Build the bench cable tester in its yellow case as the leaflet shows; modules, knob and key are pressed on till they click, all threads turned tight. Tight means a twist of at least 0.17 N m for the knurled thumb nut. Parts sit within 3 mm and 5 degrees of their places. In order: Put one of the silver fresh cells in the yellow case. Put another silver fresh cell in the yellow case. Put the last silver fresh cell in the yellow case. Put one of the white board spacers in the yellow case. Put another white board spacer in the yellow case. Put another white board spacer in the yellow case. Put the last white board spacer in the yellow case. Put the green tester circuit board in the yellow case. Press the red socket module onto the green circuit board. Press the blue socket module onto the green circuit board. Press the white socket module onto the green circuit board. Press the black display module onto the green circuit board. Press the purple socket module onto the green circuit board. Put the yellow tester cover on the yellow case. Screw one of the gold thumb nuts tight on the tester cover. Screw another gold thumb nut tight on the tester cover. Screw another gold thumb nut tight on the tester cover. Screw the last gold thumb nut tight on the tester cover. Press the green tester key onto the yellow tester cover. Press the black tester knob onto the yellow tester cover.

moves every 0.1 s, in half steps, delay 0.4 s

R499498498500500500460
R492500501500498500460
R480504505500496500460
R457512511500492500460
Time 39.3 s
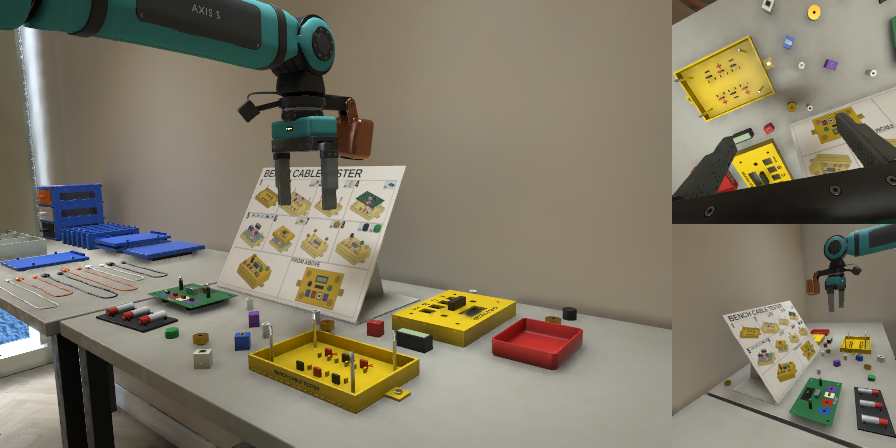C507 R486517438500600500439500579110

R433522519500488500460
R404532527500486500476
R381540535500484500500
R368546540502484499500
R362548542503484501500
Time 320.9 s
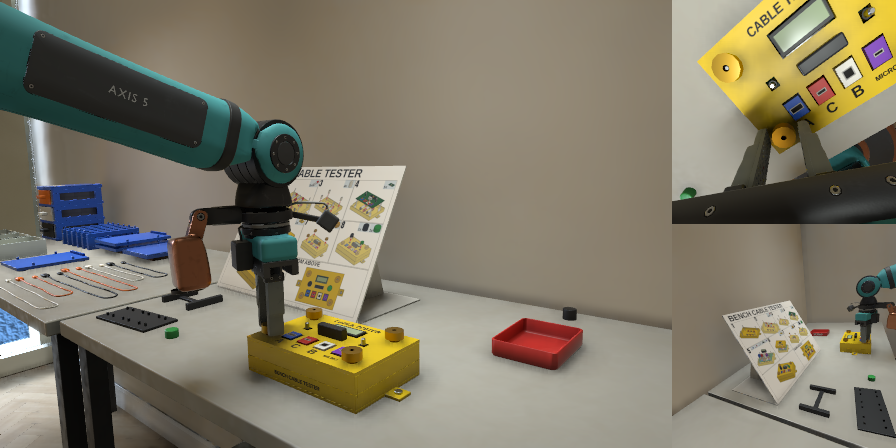C507 R475555410500600500554500416031

hold
R499498498500518500485
R499498498500538500500
R499498498500576500500
R499498498500606500500
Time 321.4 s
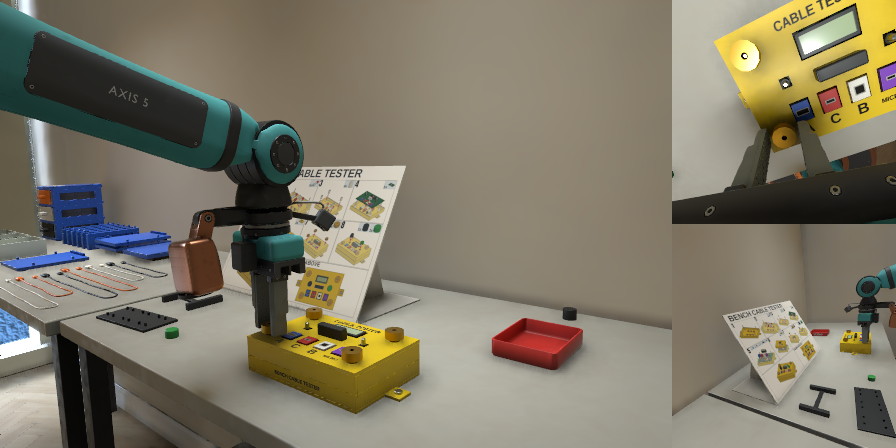C507 R475556410500600500561500420031

R499498498500628500500
R499498498500634500500
R498498501500636500500
R498498501500636500500
R498498501500636500500
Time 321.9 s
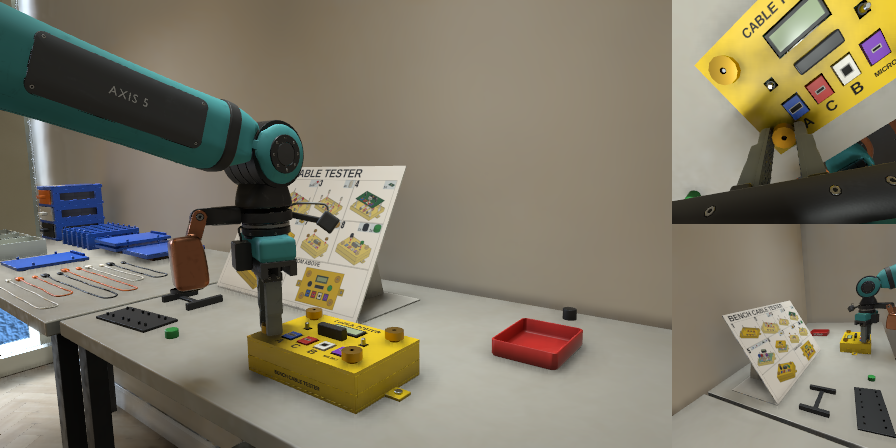C507 R475556409500600500519500402024

R500498500500636500500
R500498500500636500500
R500498500500638500500
R500498500502638499500
R500498500502638499500
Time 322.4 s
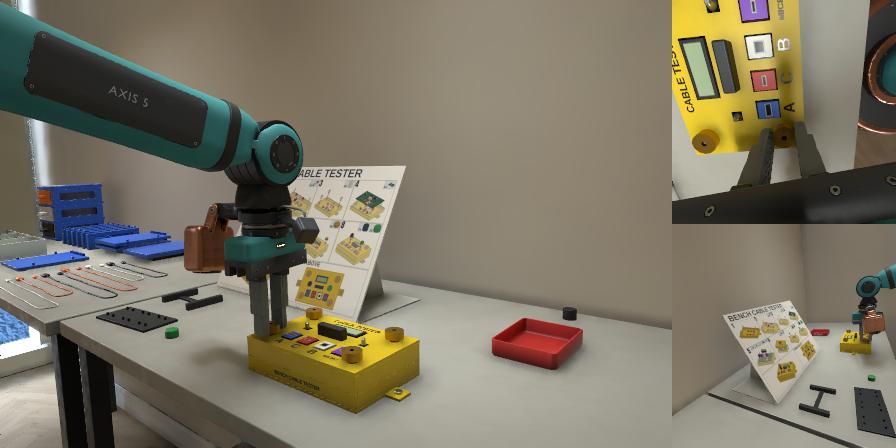C507 R475556409500600500428500431024

R500498500502636499500
R500498500502636499500
R500498500502636499500
R500498500500636500500
R500498500499636498500
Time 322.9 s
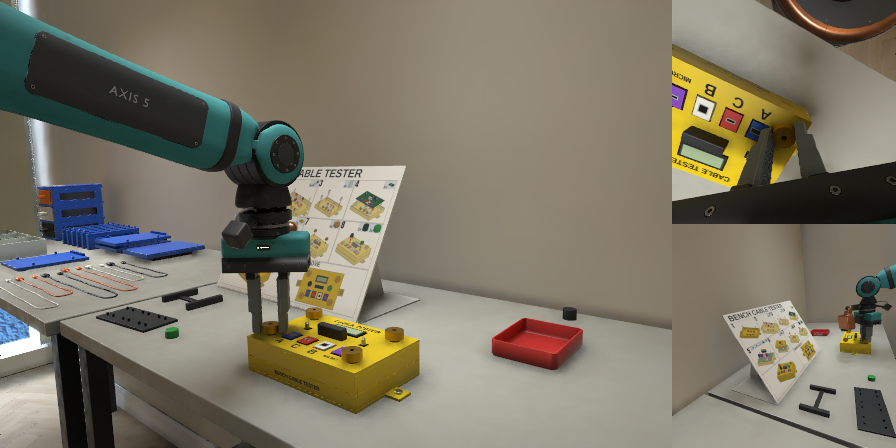C507 R475556409500600500403500525024

R500498500499638498500
R500498500499638498500
R502498499499638498500
R502498499499636498500
R502498499499636498500
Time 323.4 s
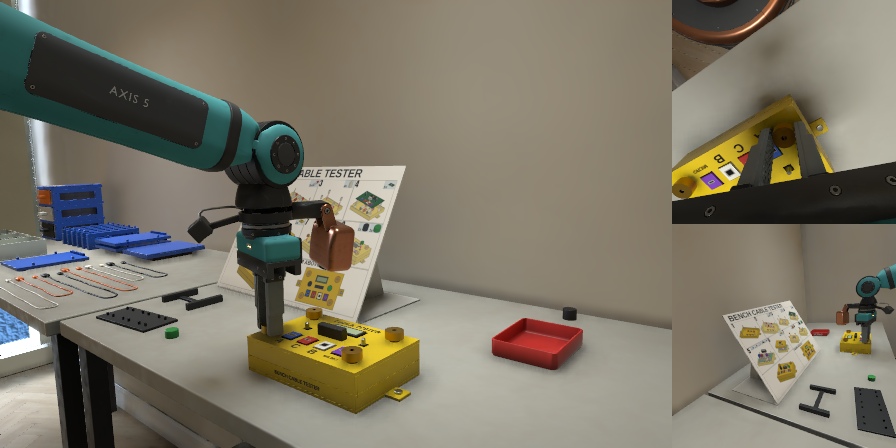C507 R474556409499600500469500595024

R502498499499636498500
R502498499500636500500
R502498499500636500500
R499498498500638500500
R499498498500638500500
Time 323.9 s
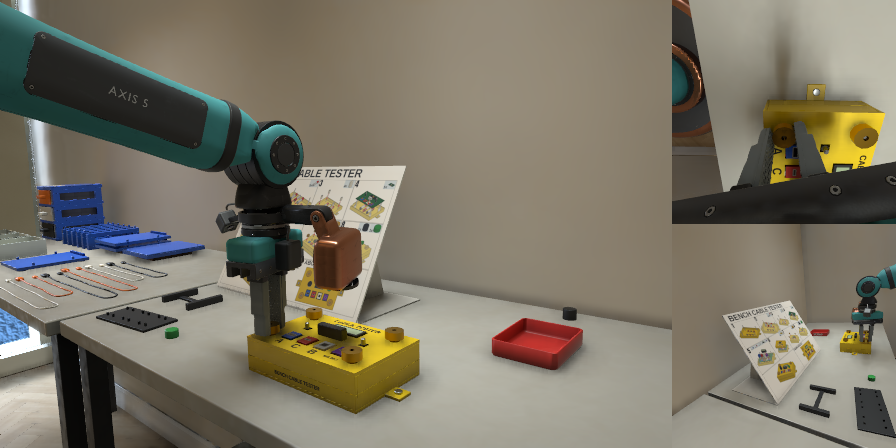C507 R474556410500600500564500577024

R499498498500638500500
R499498498500616500500
R499498498500574500500
hold
hold
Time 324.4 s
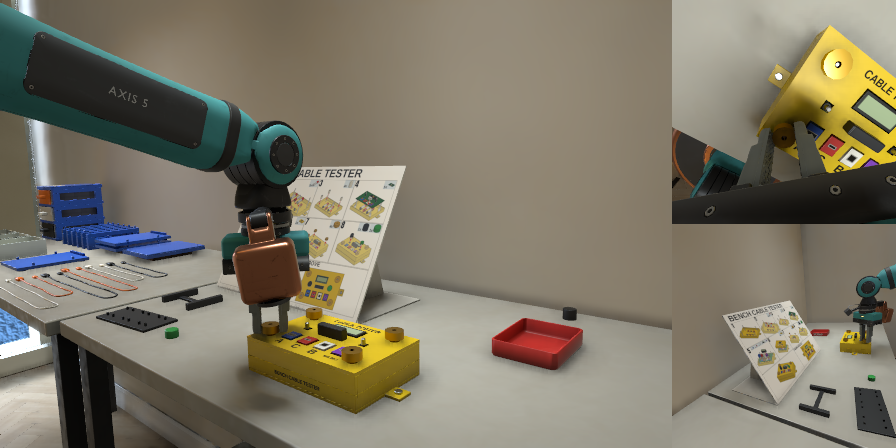C507 R475556410500600500599500486024

hold
hold
R499498498500484500510
R499498498500462500507
R499498498500424500500
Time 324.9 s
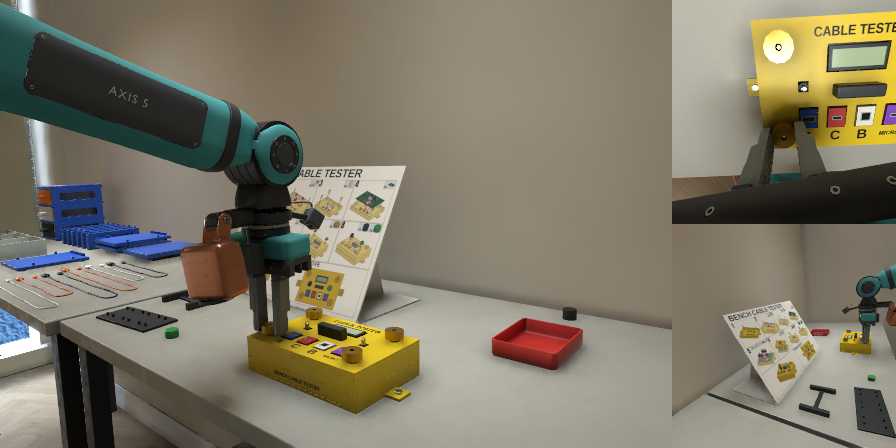C507 R475556410500600500584500446024

R499498498500394500500
R499498498500372500500
R497498499500366500500
R498498501500364500500
R498496501499364498500
R499496498499362498500
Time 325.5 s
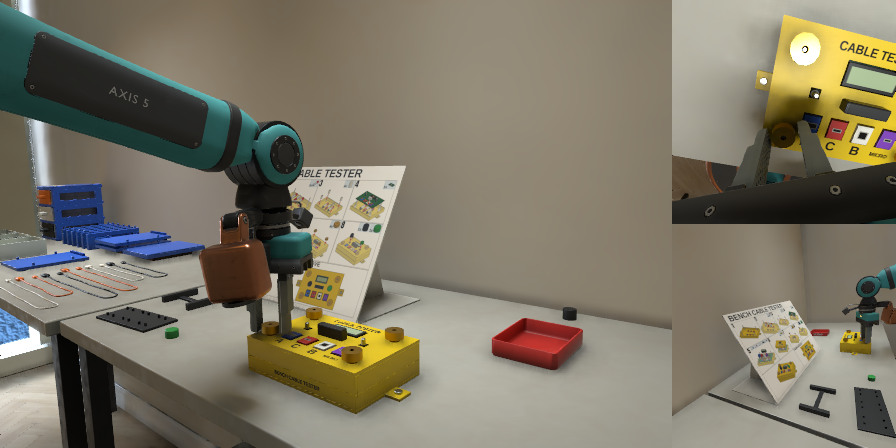C507 R475556409500600500599500488031

R499496498500362500500
R499498498500364500500
R499498498500364500500
R497498499502364499500
R497498499502364499500
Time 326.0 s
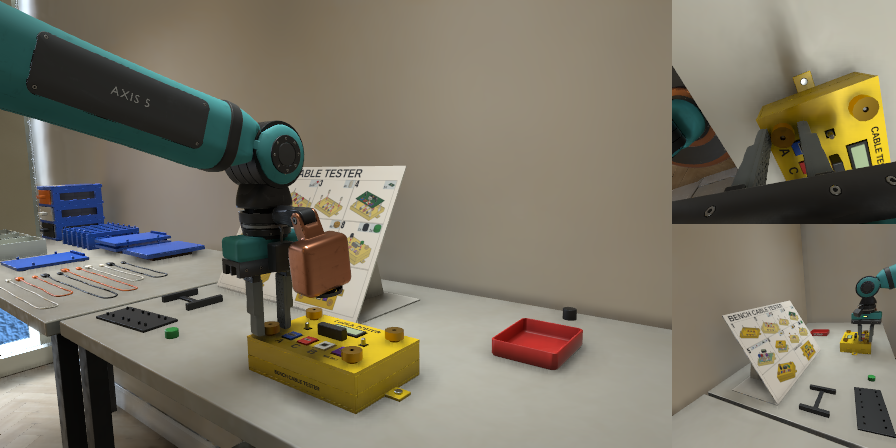C507 R475556409500600500554500584031

R497498499500364500500
R499498498500364500500
R499498498500362500500
R499498498500362500500
R499498498500364500500
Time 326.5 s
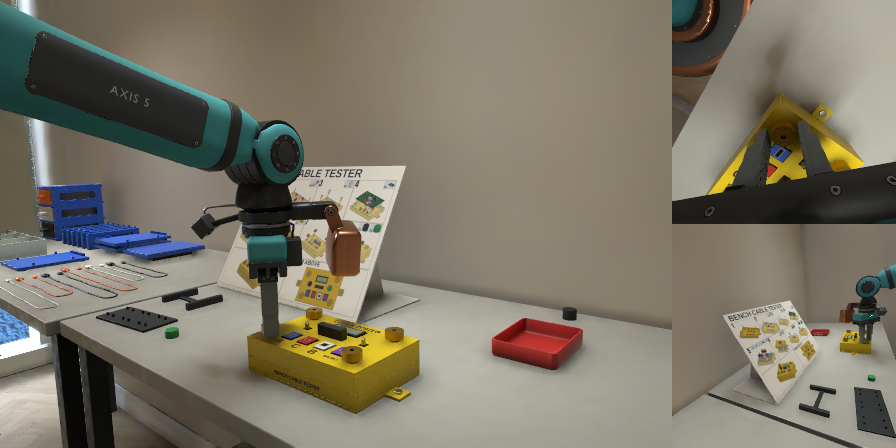C507 R475556410500600500468500595031

R499498498500364500500
R499498498501364502500
R500498500501362502500
R500498500500364500500
R498498501500364500500
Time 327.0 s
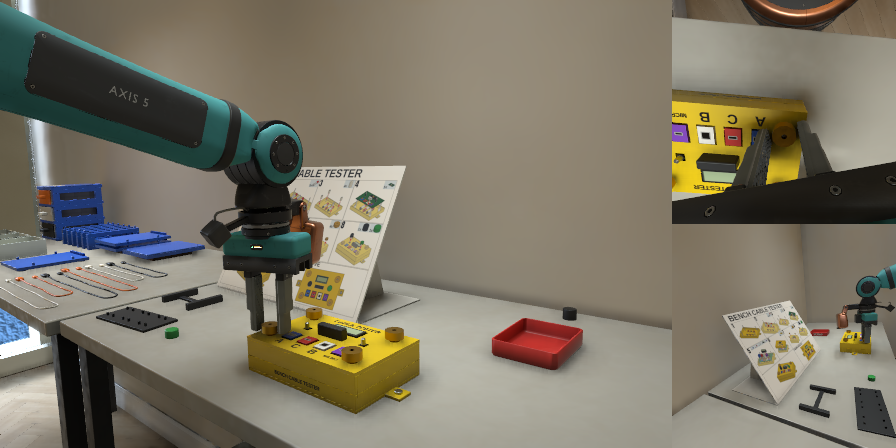C507 R475556409501600500401501513031

R497498499500364500500
R497498499500364500500
R499498498500364500500
R499498498500364500500
R499498498498362501500
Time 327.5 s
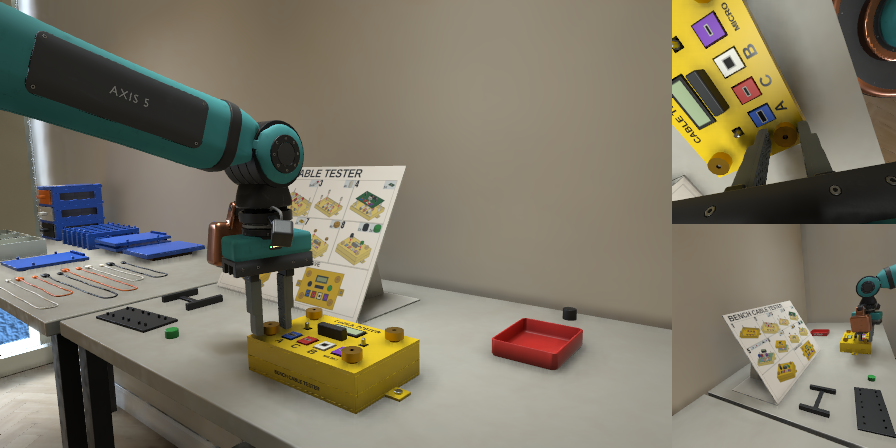C507 R475556410500600500429500430031

R499498498498362501500
R500498500500384500500
R497498499500426500500
hold
R497498499
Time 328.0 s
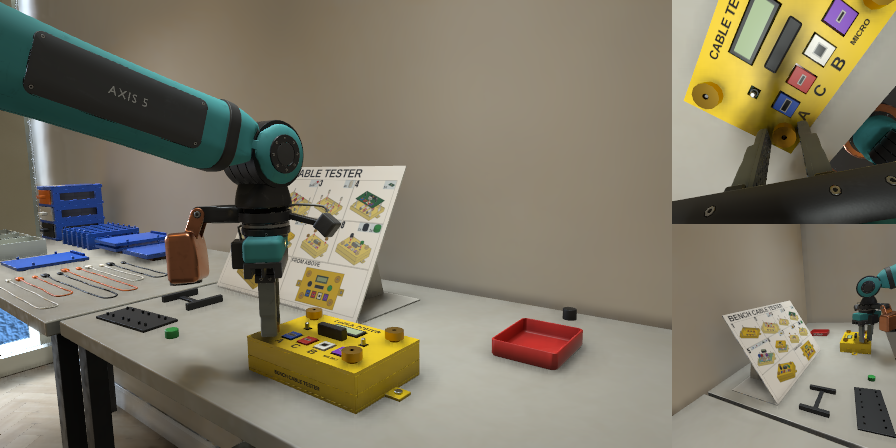C507 R475556409500600500522500402031

hold
hold
R499498498500518500485
R499498498500538500500
R499498498500574500500
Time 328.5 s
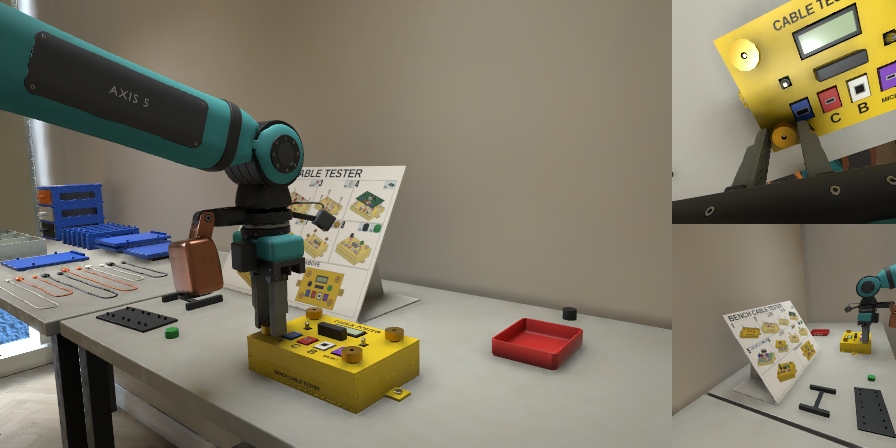C507 R475556410500600500561500420031

R499498498500606500500
R499498498500628500493
R499498498500636500504
R498498501500636500500
R498498501500636500500
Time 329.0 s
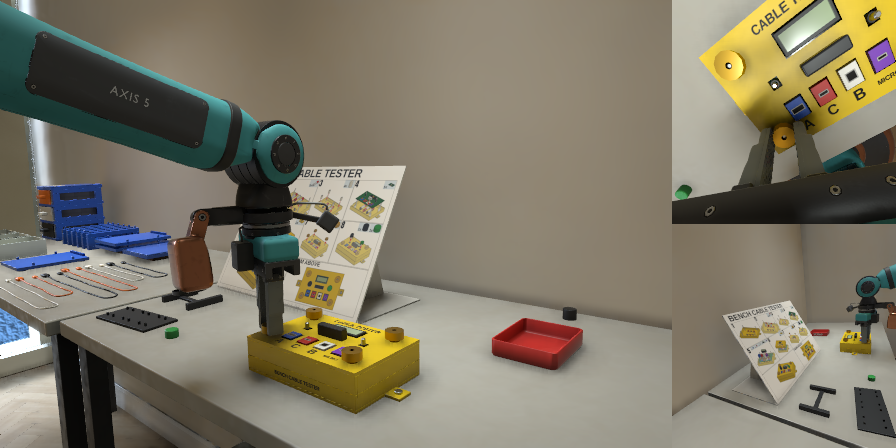C507 R475556409500600500529500404022

R498498501500636500500
R500498500500636500500
R500498500500636500500
R500498500500638500500
R500498500499638498500
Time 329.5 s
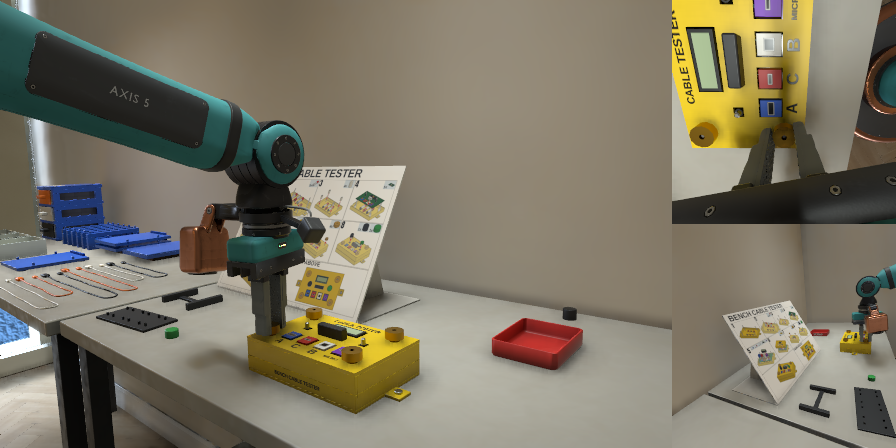C507 R475556409500600500435500424022

R500498500499638498500
R500498500499636498500
R500498500499636498500
R500498500501636497500
R500498500499636498500
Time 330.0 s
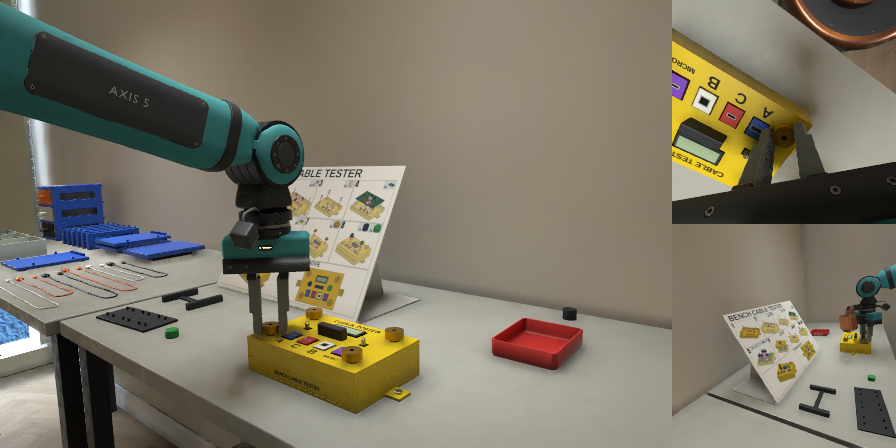C507 R475556409500600500401500515022

R500498500499636498500
R500498500499638498500
R502498499499638498500
R502498499499638498500
R502498499499636498500
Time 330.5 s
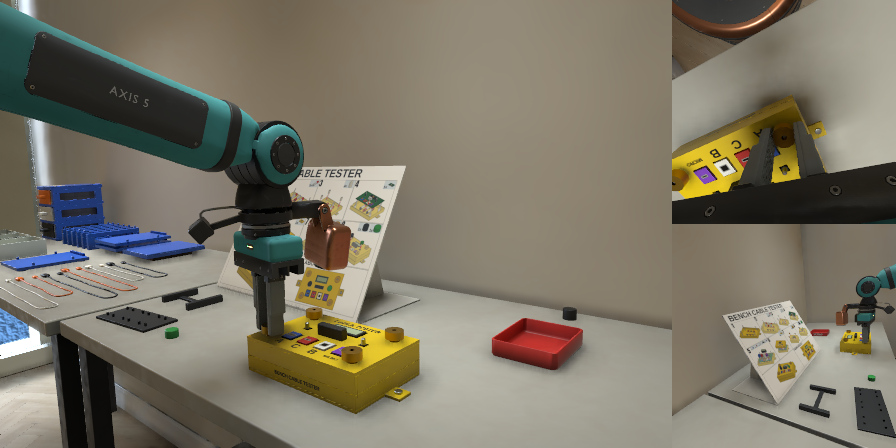C507 R474556409499600500460500592022

R502498499499636498500
R502498499499636498500
R502498499500636500500
R502498499500636500500
R501498497500636500500
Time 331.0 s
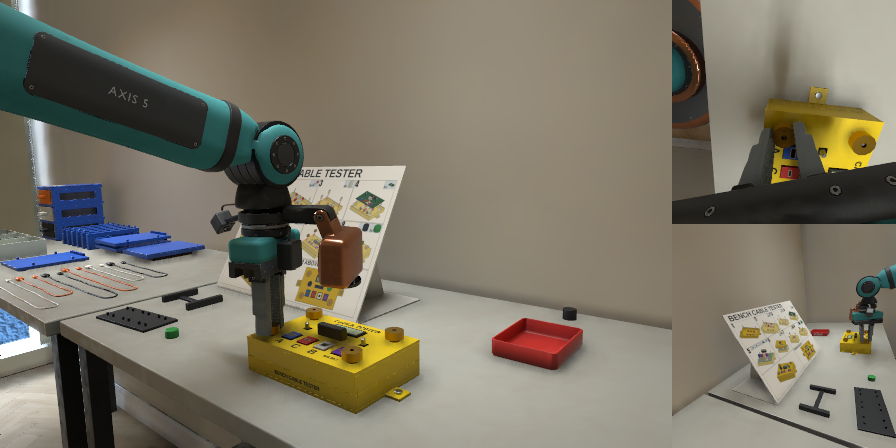C507 R474556410500600500556500583022

R499498498500638500500
R499498498500638500500
R499498498500616500500
R499498498500574500500
hold
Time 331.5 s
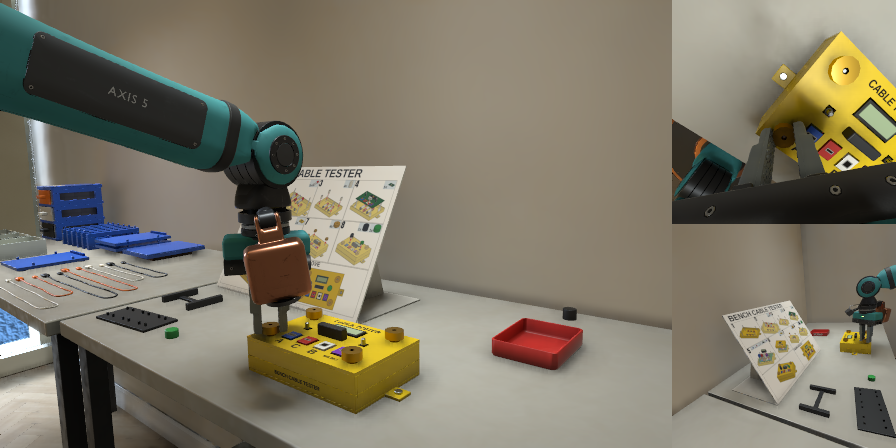C507 R475556410500600500600500496022

hold
hold
hold
R499498498500484500510
R499498498500462500509
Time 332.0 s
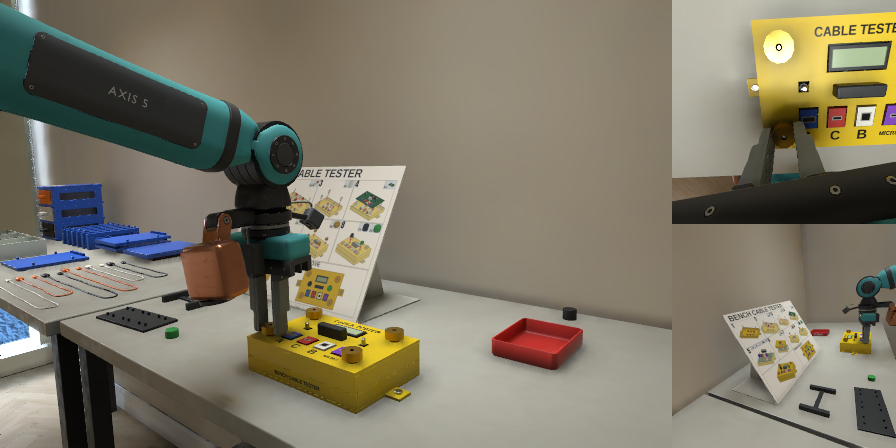C507 R475556410500600500584500446022

R499498498500424500500
R499496498500394500500
R499496498500372500500
R497498499500364500500
R498498501500362500500
R498498501499362498500
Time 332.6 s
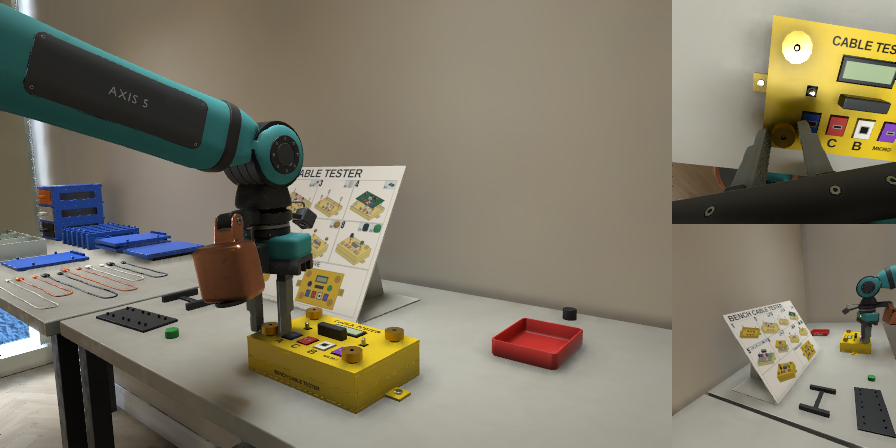C507 R475556409500600500598500479031

R499498498499362498500
R499498498499362498500
R499498498500362500500
R499498498500362500500
R497498499500362500500
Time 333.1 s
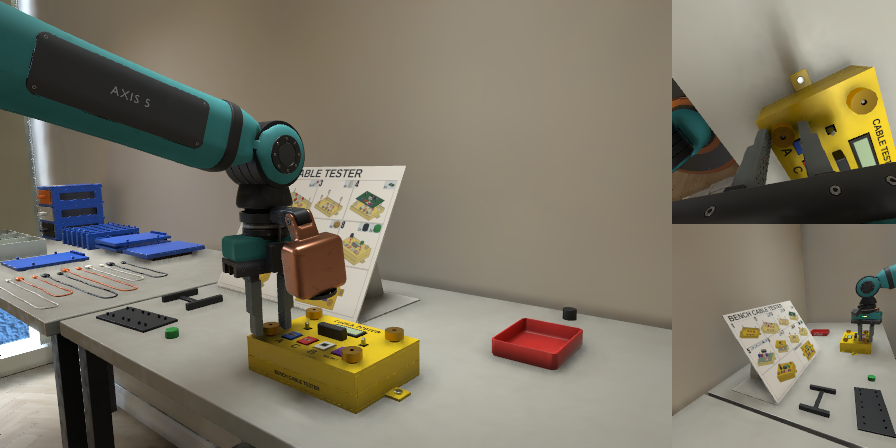C507 R475556410500600500570500572031

R497496499500362500500
R497496499500364500500
R499496498500364500500
R499498498501362502500
R499498498501362502500
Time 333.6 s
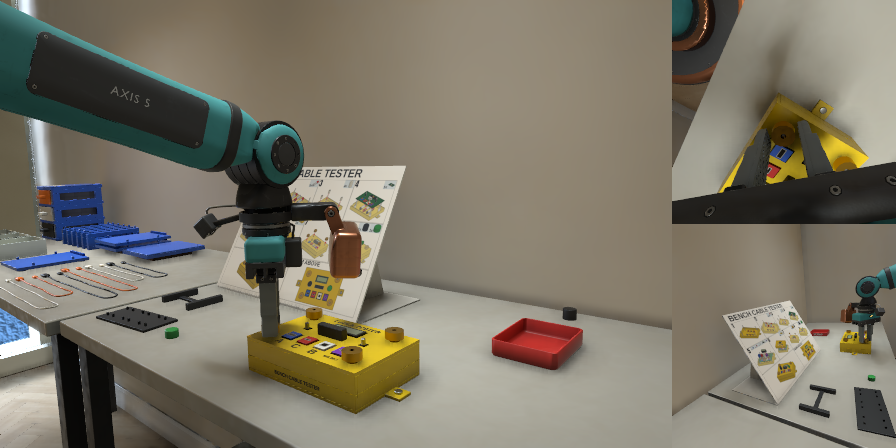C507 R475556410500600499475501597031

R499498498501376502500
R499498498502416499500
hold
hold
hold
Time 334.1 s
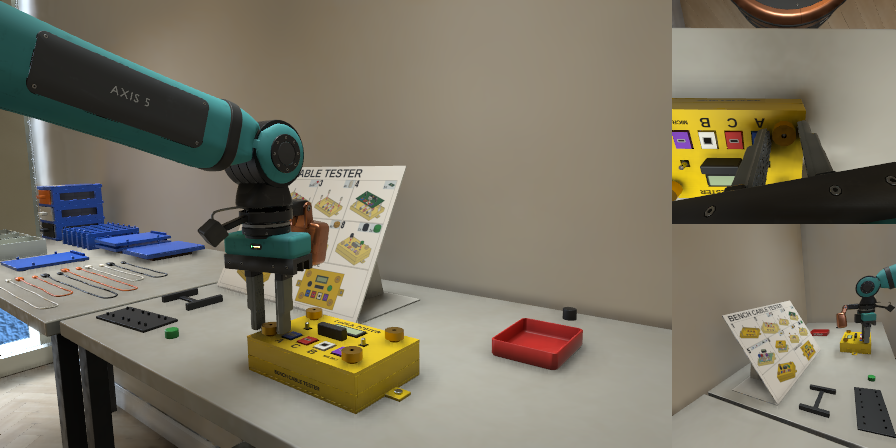C507 R475555410500600500403500524031

hold
R498498501500518500485
R497498499500538500500
R499498498500570500500
R499498498500598500500
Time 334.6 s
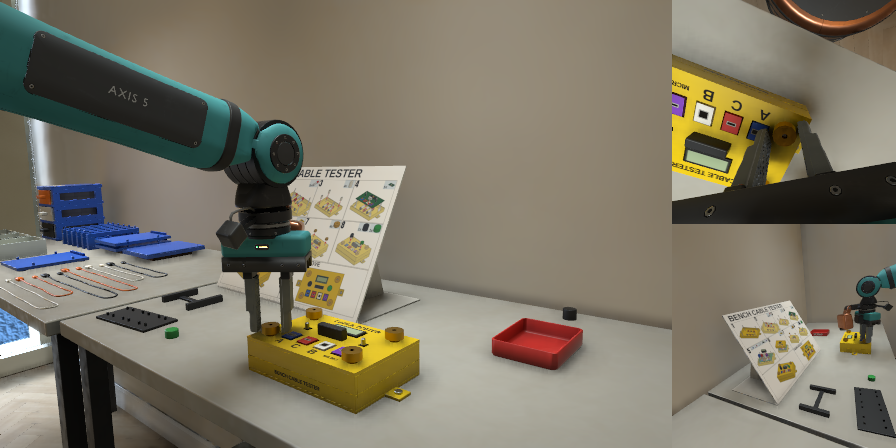C507 R475555409500600500401500514031

R499498498500616500500
R500498500500622500500
R500498500500622500500
R500498500500624500500
R500498500500624500500
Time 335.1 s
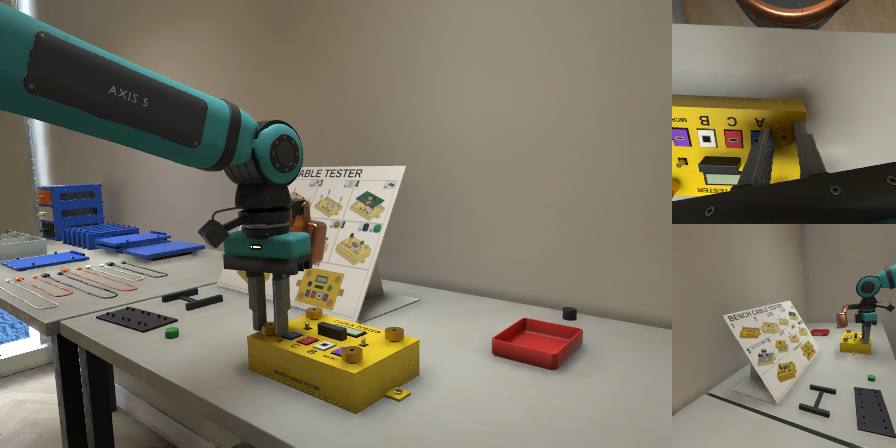C507 R475556409500600500427500568024

R500498500500624500500
R500498500500624500500
R500498500500618500500
R500498500500584500490
R498498501500544500500
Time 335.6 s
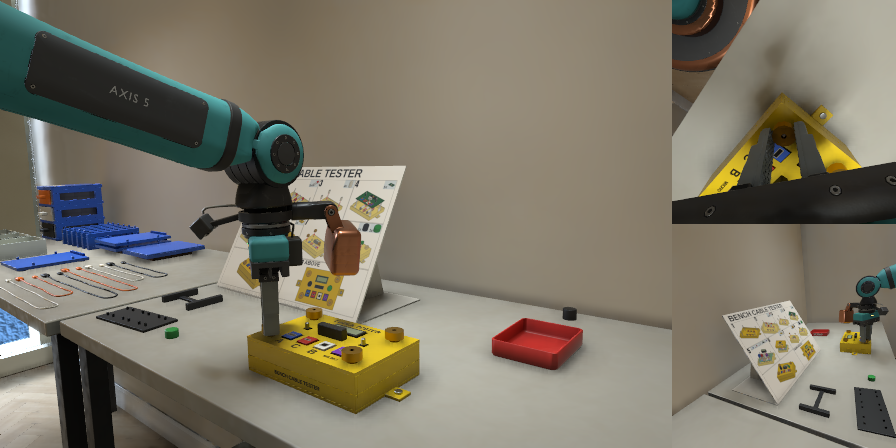C507 R475556409500600500500500600024

hold
R498498501
hold
R498498501502500499504
hold
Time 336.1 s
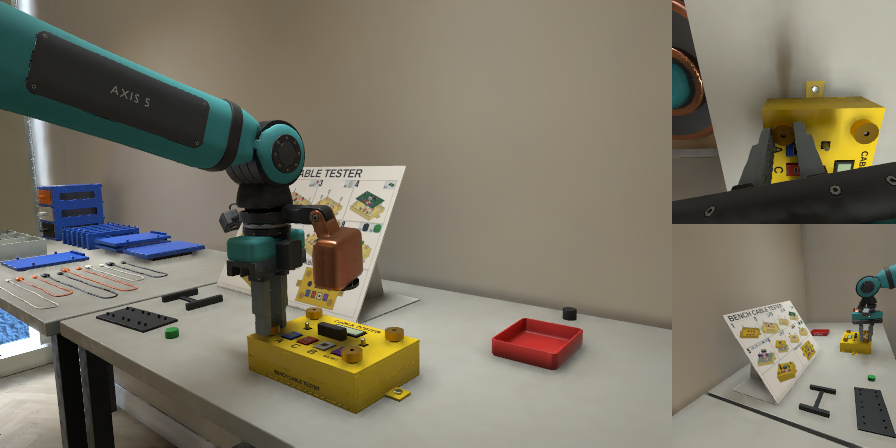C507 R475556409500600500552500585022

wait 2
R498498501500544500500
R498498501500588500500
R498498501500624500500
R498498501500624500500
R498498501500590500500
R500498500500550500490
R500498500
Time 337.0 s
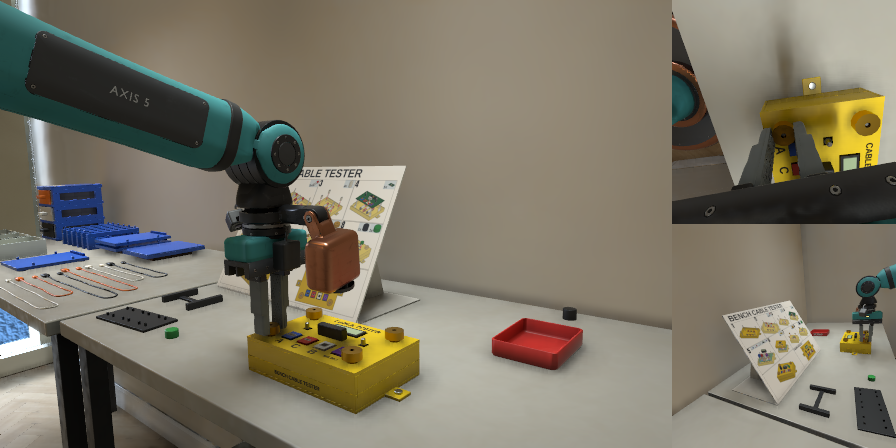C507 R475556409500600500580500560023

hold
hold
hold
hold
R500498500499544498500
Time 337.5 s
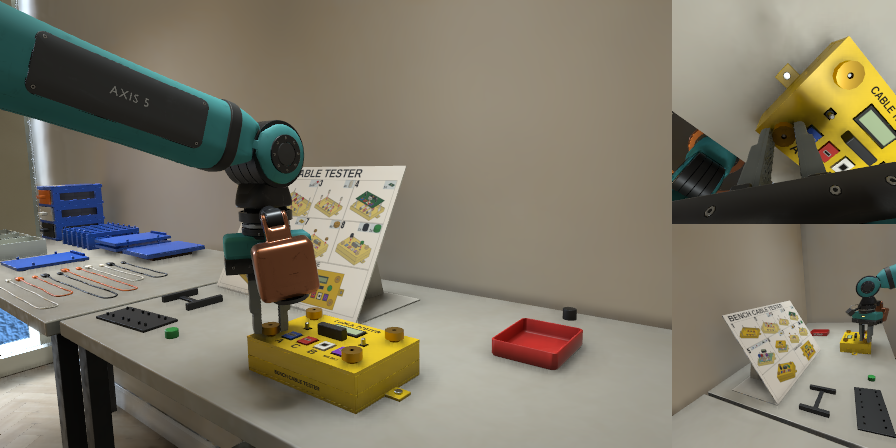C507 R475556409500600500597500524023

R500498500499586498500
R500498500499622498500
R499498498502624499500
R499498498502592499500
hold
hold
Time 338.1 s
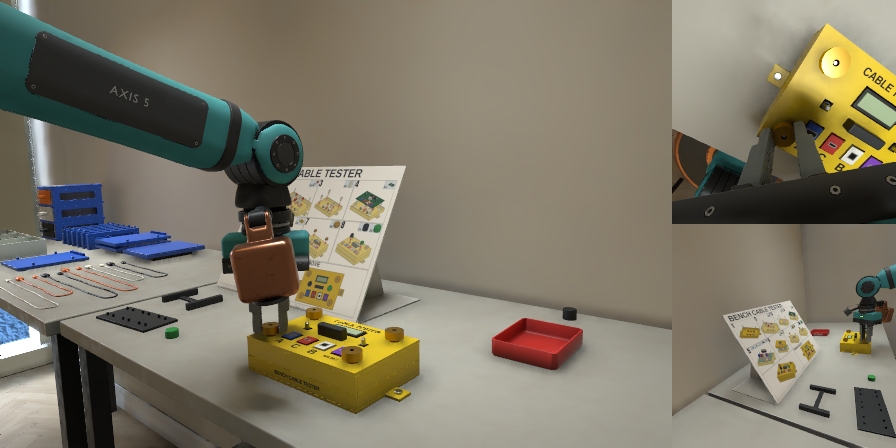C507 R475556410500600499599500486023

hold
hold
R499498498500502500510
R499498498500502500507
hold
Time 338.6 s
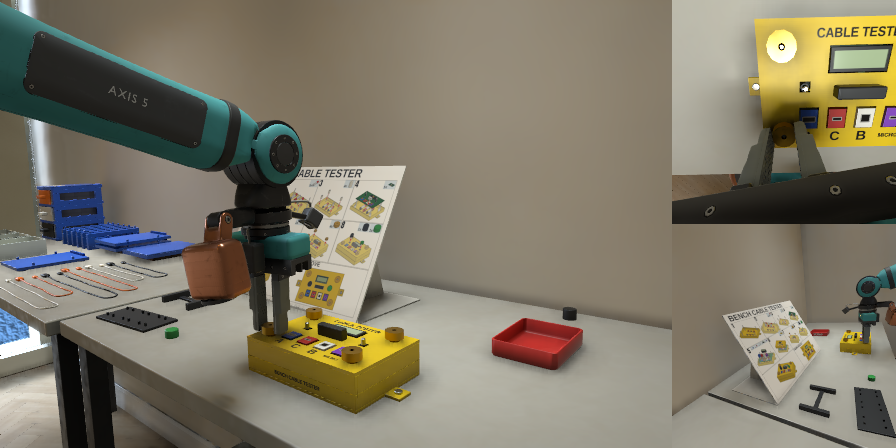C507 R475556410500600500586500449024

hold
R500492500
R500482500
R493476505500498500500
R482474510500496500500
R464478523500480500503
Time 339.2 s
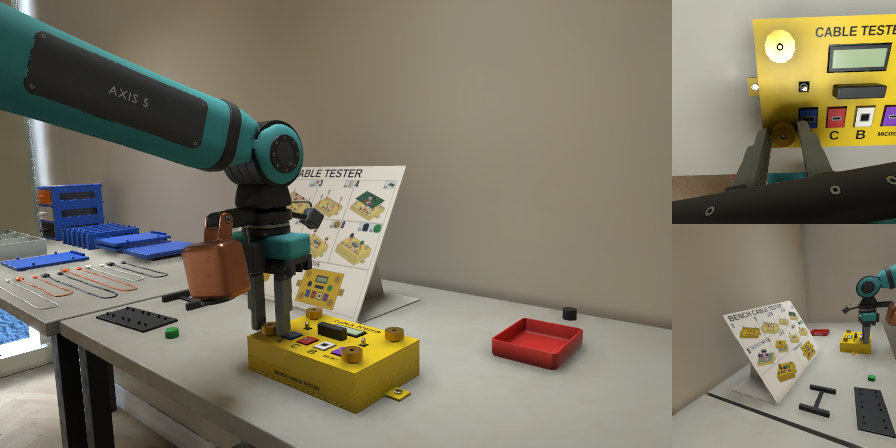C507 R475555409500600500585500448031

R442482541500458500500
R422488557500434500500
R411492567500418500500
R407496568501410502500
R406498569501408502500
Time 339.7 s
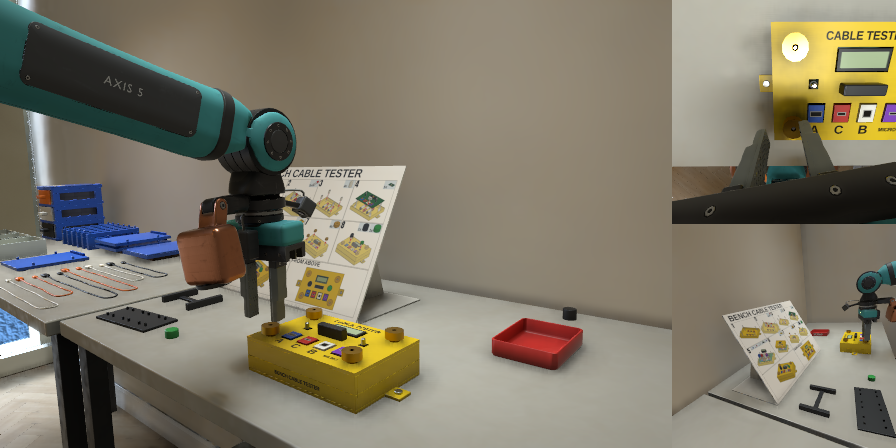C507 R470551413500600500590500456034

R406500569501408502500
R404498572500408500500
R406502571501408502500
R406508569501410502500
R416526561501424502500
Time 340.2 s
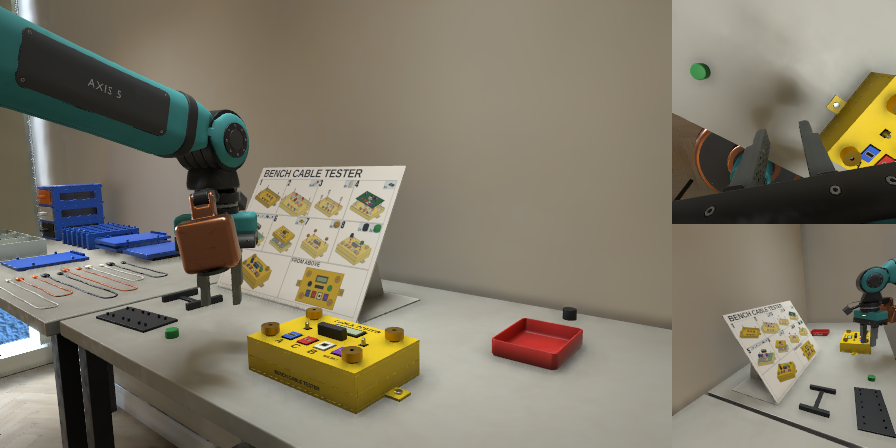C507 R451550428500600500598500518034

R429546550503448501500
R452558534503472501500
R474554517
R489538506
hold
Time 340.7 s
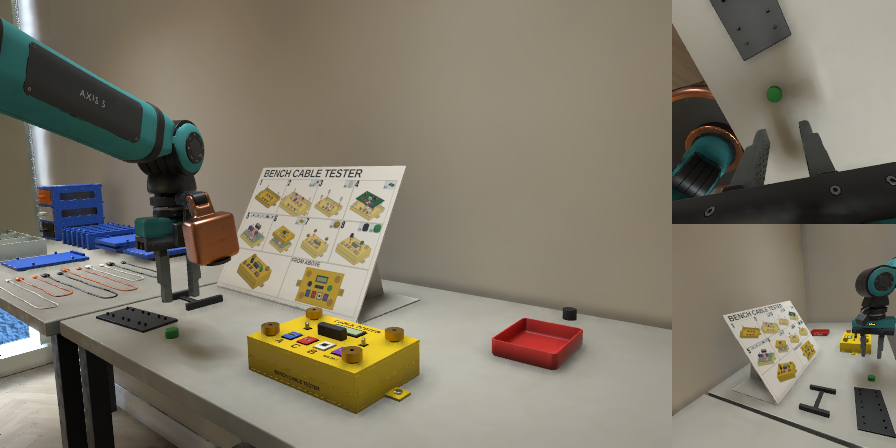C507 R433554442501600499571500570034

R499504498
hold
hold
R499510498
R501522496
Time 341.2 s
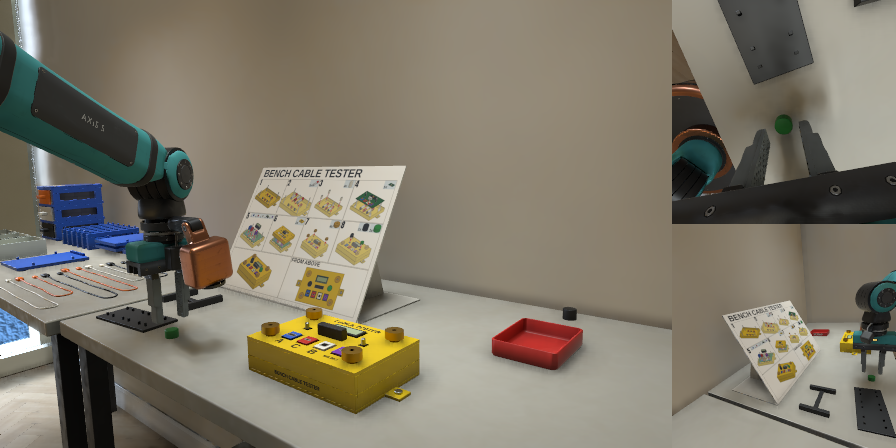C507 R429562444500600500568500574034

R501534496
R501534497
R499522498
R499510498500500500476
hold
R499498498
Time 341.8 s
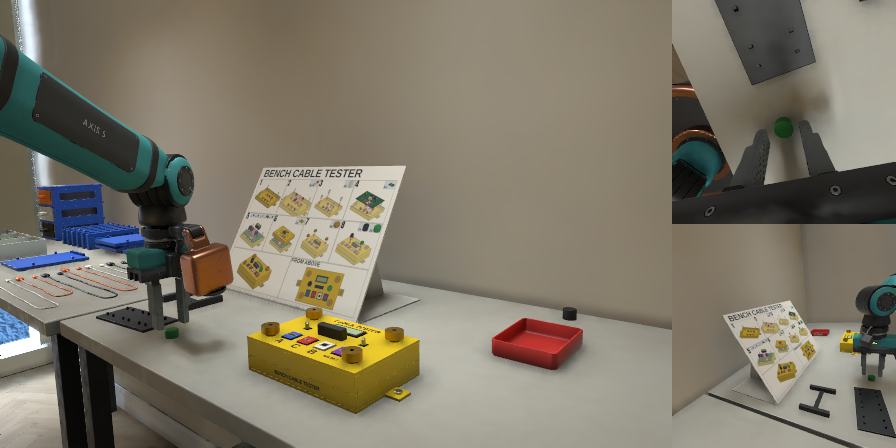C507 R429566444500600500568500574034

hold
R499496498
R499488498
R499478498
R501466497
